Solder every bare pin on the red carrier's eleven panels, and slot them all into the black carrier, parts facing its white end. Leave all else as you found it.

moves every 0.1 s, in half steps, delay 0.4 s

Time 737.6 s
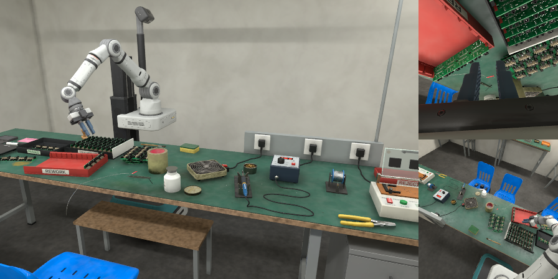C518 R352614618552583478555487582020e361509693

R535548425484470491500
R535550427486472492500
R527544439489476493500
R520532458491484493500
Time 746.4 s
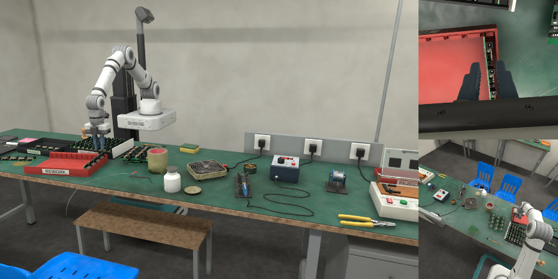C518 R366628603500600500599500489020e383516677

R501518498
R501536498
R500544500
R500538500
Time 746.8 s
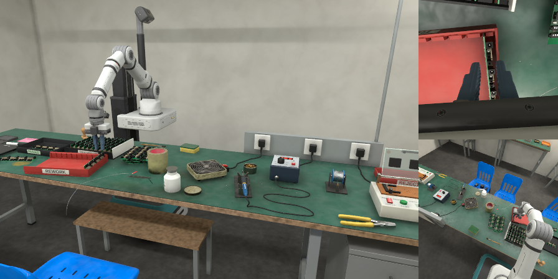C518 R366628603500600500599500489020e383516677

R500522500
hold
hold
R500498500500500500480
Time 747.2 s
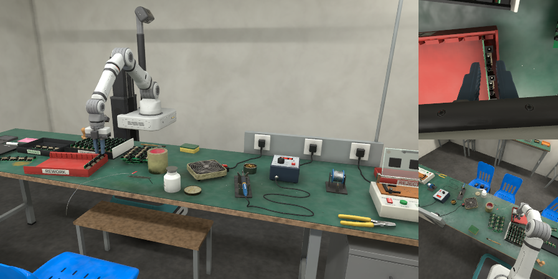C518 R367634602500600500599500489020e382519675

hold
hold
hold
hold
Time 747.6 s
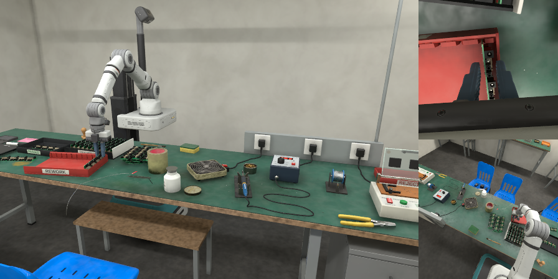C518 R367637602500600500599500489020e382521674

hold
R502496501
R502474501
R504448501
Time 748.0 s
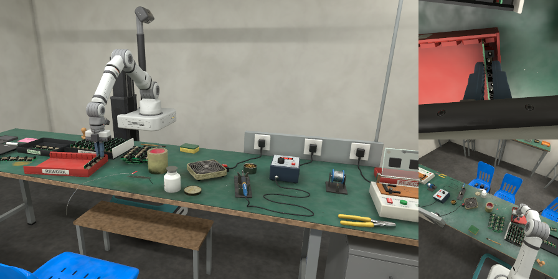C518 R366637602500600500599500489009e382521674

R504432501
R506426502
R511418507501502498500
R521412514502504501500
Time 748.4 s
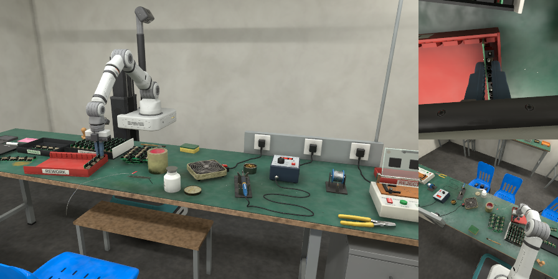C518 R366635602499600500599501489008e382520675

R537416523502508501500
R556428532500512500500
R571452544500516500500
R581472551501520498500
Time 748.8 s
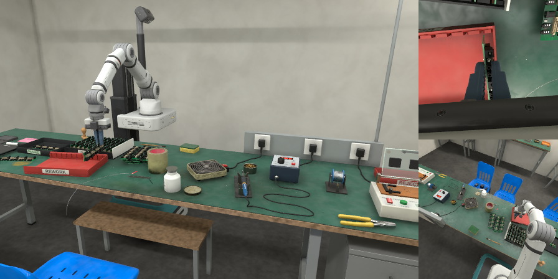C518 R368619603500600500599500488008e384512681

R587484553501520498500
R585488553501520498500
R573490545500516500500
R553492533500512500500
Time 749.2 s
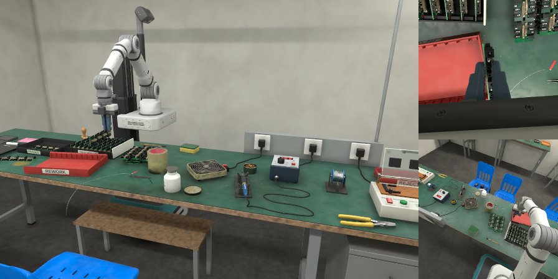C518 R378604610499600500598501480008e391500690

R529496516
R509498505501502498500
R502500501
R500500500
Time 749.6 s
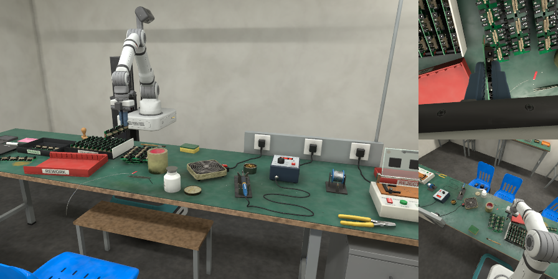C518 R396602621500600500594500466008e398493699

hold
hold
hold
hold
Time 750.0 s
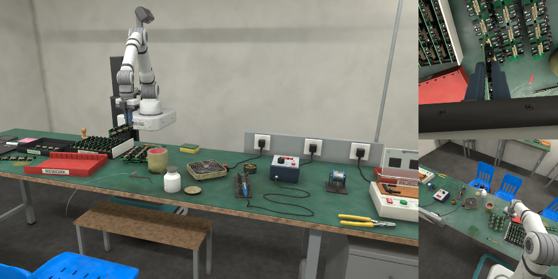C518 R399601623500600500593500464008e400492701

hold
hold
hold
hold
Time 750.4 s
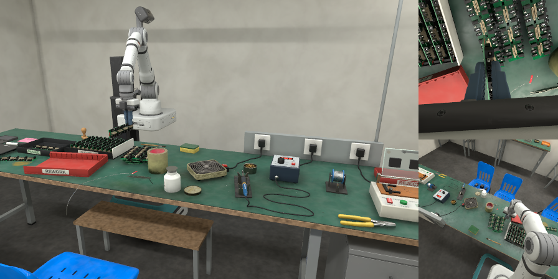C518 R399601623500600500593500464008e400492701

B502500500
B505500500
B508500500
B512500501
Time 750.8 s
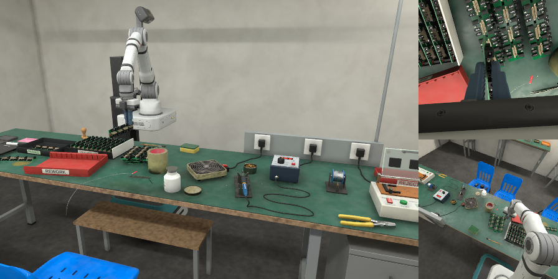C518 R399601623500600500593500464008e400492701

B515500501
B518500502
B522500502
B526500503
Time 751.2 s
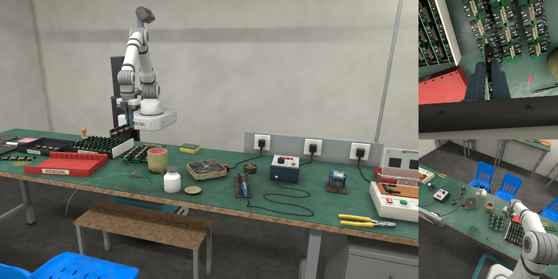C518 R401601623500600500593500464008e402492700

B529500503
B531500504
B534500505
B537501506
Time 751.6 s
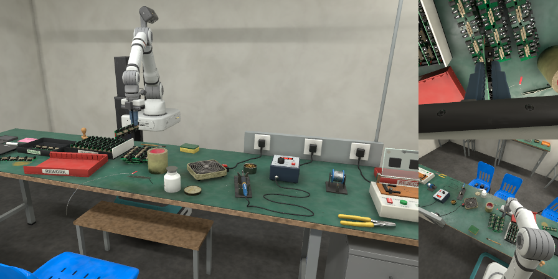C518 R408601620500600500593500464008e409492698

B540501506
B542500505
B545500505
B547501506
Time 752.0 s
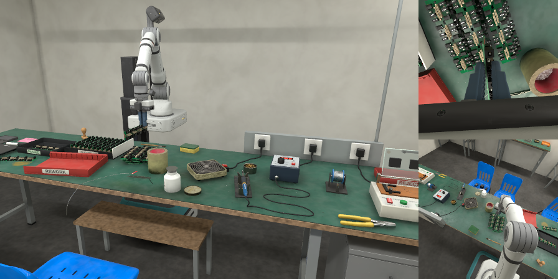C518 R421601616500600500593500464008e422492694

B549501506
B551501505
B553501504
B554501504
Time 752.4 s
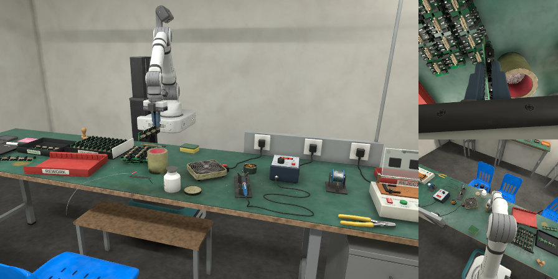C518 R439601610500600500593500464008e439492688

B556501504
B557501504
B558500503
B559500503
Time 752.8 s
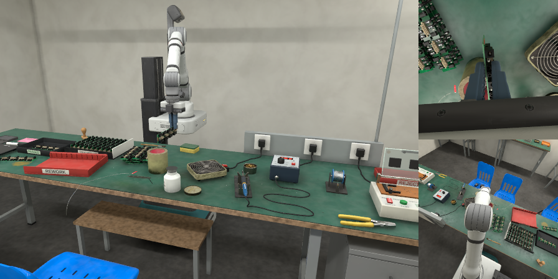C518 R462601604500600500594500466008e461492682

B559500503
B560500504
B560501504
B560501505
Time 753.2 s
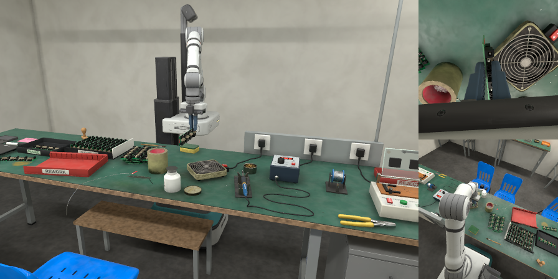C518 R486601597500600500594500466008e484492675

B560500503
B559500503
B559501503
B558501504
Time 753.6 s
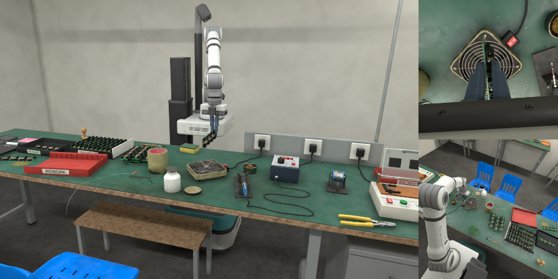C518 R512601589500600500595500467008e509492667

B557501502
B556501502
B554501501
B553501501
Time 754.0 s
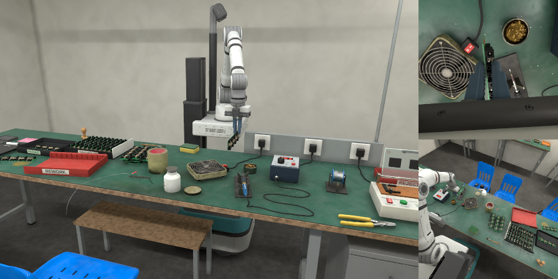C518 R538601582500600500595500468008e534492660

B551501501
B549501501
B547501500
B545501500
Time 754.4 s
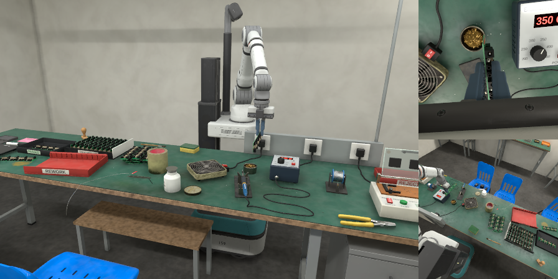C518 R563601576500600500595500469008e558492654

B543501500
B540501499
B537501499
B535501499
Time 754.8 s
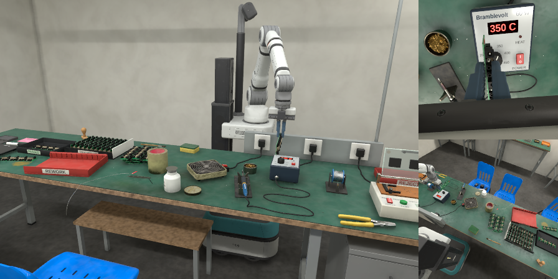C518 R584601571500600500595500470008e579492648

B532501499
B529501499
B526501498
B522501498
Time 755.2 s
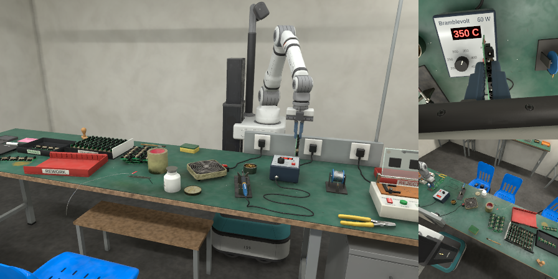C518 R602601566500600500596500471008e596492644

B519501497
B516501498
B512501498
B508501498
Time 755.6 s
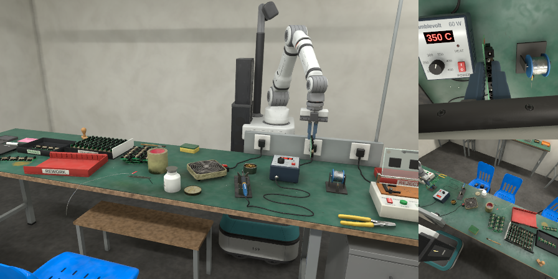C518 R615601563500600500596500471008e609492641

B505501498
hold
hold
hold
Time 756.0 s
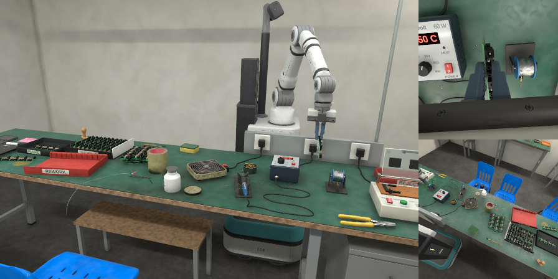C518 R622601561500600500596500471008e616492639

hold
B500500500
hold
hold
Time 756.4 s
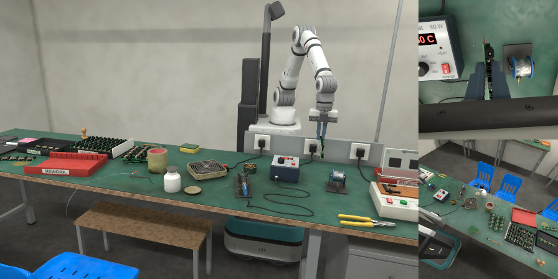C518 R623601561500600500596500471008e617492639

hold
hold
hold
hold
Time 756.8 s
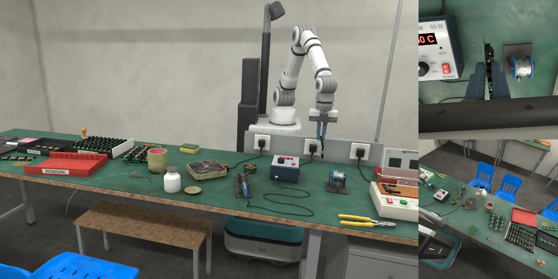C518 R623601561500600500596500471008e617492639

hold
hold
hold
hold
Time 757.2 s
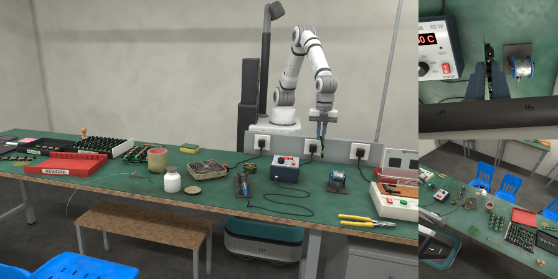C518 R623601561500600500596500471008e617492639

hold
hold
hold
hold
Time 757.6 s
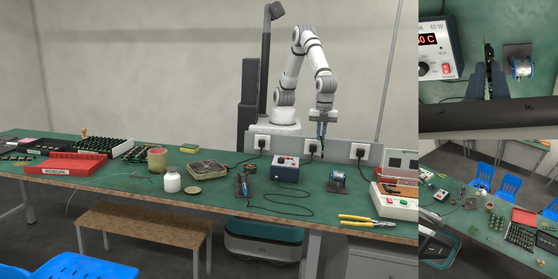C518 R623601561500600500596500471008e617492639

hold
hold
R501524496
R504554493
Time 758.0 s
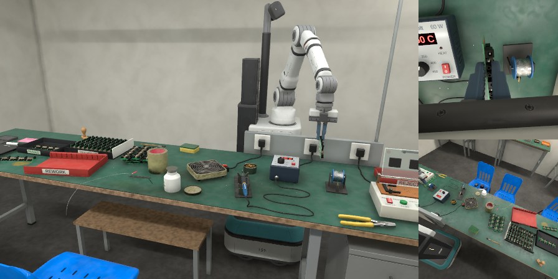C518 R623601561500600500596500471008e617492639

R506578487
R506584485500502500500
R505574489
R504556493
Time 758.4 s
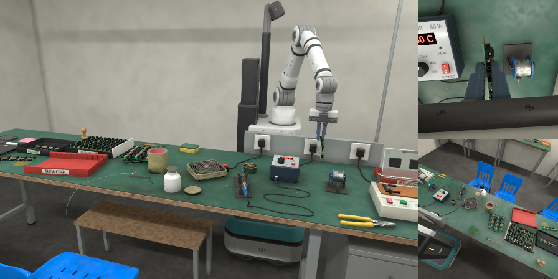C518 R623603561500600500596500471008e617492638

R503530497
R501510498
hold
hold
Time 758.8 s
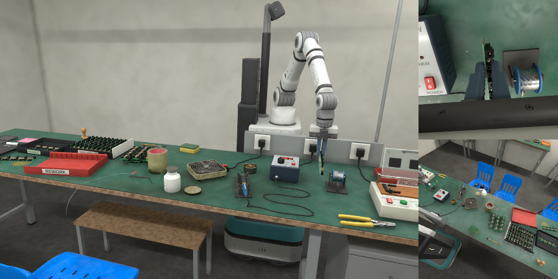C518 R624620558500600501596500471008e618500628

hold
hold
hold
hold
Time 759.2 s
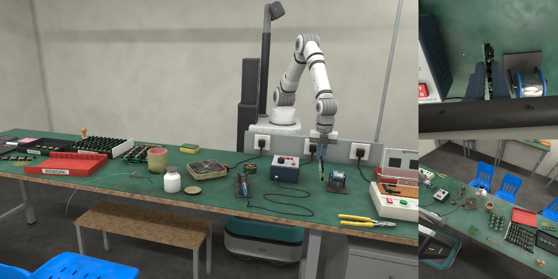C518 R624624558500600500596500471008e618502626

hold
hold
hold
hold
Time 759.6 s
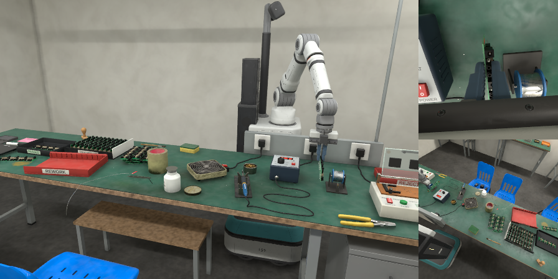C518 R624624558500600500596500471008e618502626

hold
hold
hold
hold
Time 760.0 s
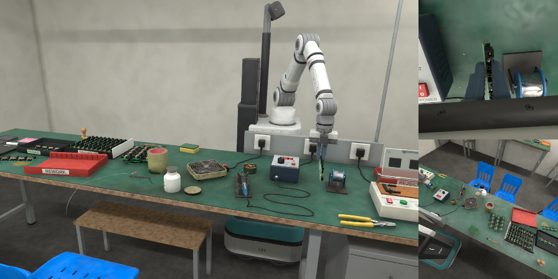C518 R624624558500600500596500471008e618502626

hold
hold
hold
hold
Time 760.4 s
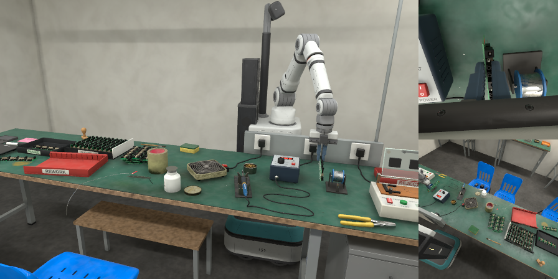C518 R624624558500600500596500471008e618502626

hold
hold
hold
hold
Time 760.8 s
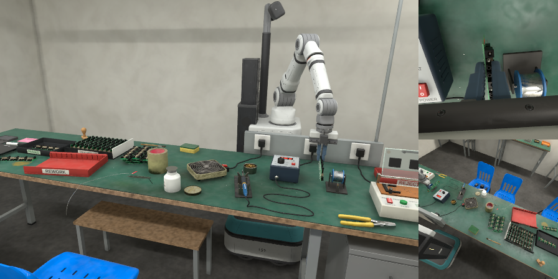C518 R624624558500600500596500471008e618502626

R502506501503500511500
R504510499508500525500
R507514498510500532500
R507514498510502532500
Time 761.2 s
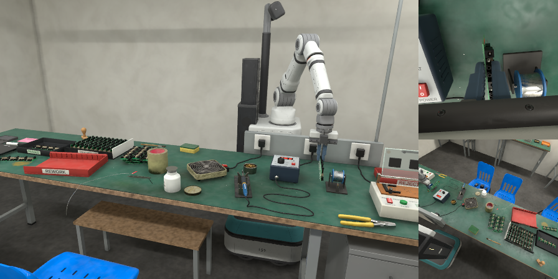C518 R624624558500600500596500471008e618502626

R504512499510502532500
R507512498509500534500
R507512498509500534500
R507512498509500534500
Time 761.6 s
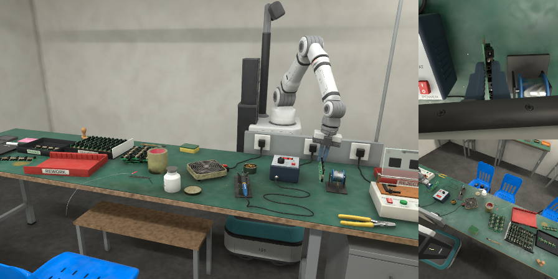C518 R625625557486599505594515471008e623505623

R507512498510500532500
R509514498510500532500
R511526497510500532500
R514538495510500530500
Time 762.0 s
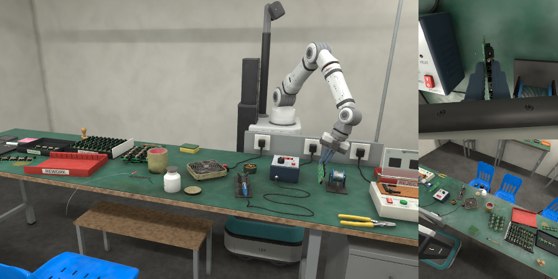C518 R626628557462592512588539472008e631513618

R513538497507500521500
R509530498503500511500
R504522499
R502518499
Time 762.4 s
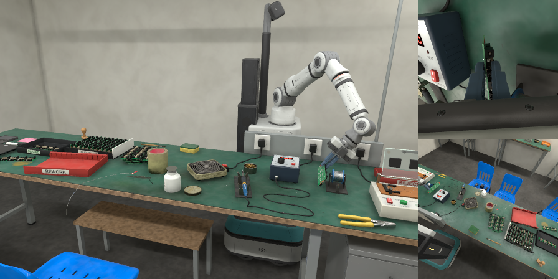C518 R628632557442579518576561475008e640524612

R500510500500500500500
R500504500500500500516
R500500500
hold
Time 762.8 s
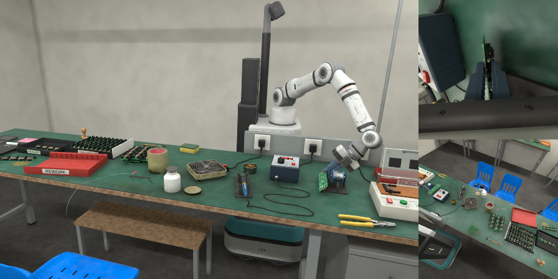C518 R630638556434572521569569478008e644534608

hold
hold
hold
R502496499
